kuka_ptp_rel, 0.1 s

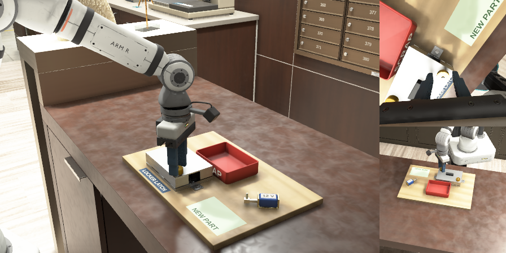R joints 39 15 107 0 58 39, 427 -296 72, 0 0 -100, -98 -22 0, 38. Torso joints 370. Camera -272 -832 560, 74 53 -40, 57 -82 -2

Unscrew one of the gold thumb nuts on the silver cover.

PTP_REL {A1 -0.03, A2 0.05, A3 0.13, A4 -0.01, A5 -0.19, A6 0.04}
